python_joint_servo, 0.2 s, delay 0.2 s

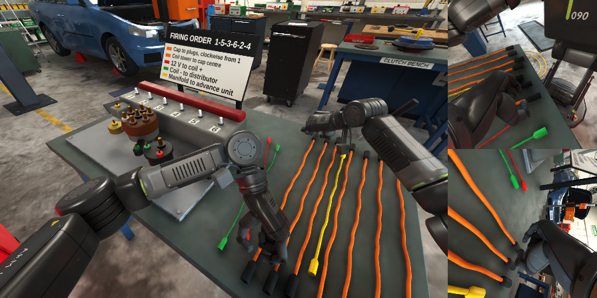R joints 78 39 -48 64 61 -59 -56, 738 -349 31, 46 -41 -79, 56 82 -10, 8, tips 17 31 106, 18 63 108, 6 43 74, -10 41 66, -21 39 59. L joints 82 7 -71 89 112 -94 -31, 326 -66 28, -35 27 -90, 56 83 4, 8, tips 17 -31 106, 18 -63 108, 6 -43 74, -10 -40 66, -22 -39 60. Torso joints 174. Base. Head 0 30. Camera 175 -2 443, 76 0 -65, 0 -100 0
right.servo_j([1.355, 0.681, -0.835, 1.119, 1.060, -1.032, -0.976])
right.gripper.move(0.008)
right.move_thumb(0.017, 0.031, 0.106)
right.move_index(0.018, 0.063, 0.108)
right.move_middle(0.006, 0.043, 0.074)
right.move_ring(-0.010, 0.041, 0.066)
right.move_little(-0.021, 0.039, 0.059)
left.servo_j([1.428, 0.116, -1.237, 1.549, 1.958, -1.646, -0.537])
left.gripper.move(0.008)
left.move_thumb(0.017, -0.031, 0.106)
left.move_index(0.018, -0.063, 0.108)
left.move_middle(0.006, -0.043, 0.074)
left.move_ring(-0.010, -0.040, 0.066)
left.move_little(-0.022, -0.039, 0.060)
torso.move(0.174)
base.move(0.000, 0.000, 0.000)
head.move(-0.002, 0.523)

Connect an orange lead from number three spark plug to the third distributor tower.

right.servo_j([1.310, 0.676, -0.837, 1.105, 1.056, -0.986, -0.999])
right.gripper.move(0.002)
right.move_thumb(0.017, 0.036, 0.106)
right.move_index(0.018, 0.058, 0.108)
right.move_middle(0.006, 0.044, 0.074)
right.move_little(-0.021, 0.040, 0.059)
left.servo_j([1.381, 0.121, -1.265, 1.539, 1.914, -1.623, -0.574])
left.gripper.move(0.001)
left.move_thumb(0.017, -0.036, 0.106)
left.move_index(0.018, -0.058, 0.108)
left.move_middle(0.006, -0.044, 0.074)
left.move_ring(-0.009, -0.041, 0.066)
left.move_little(-0.021, -0.039, 0.060)
head.move(-0.004, 0.525)
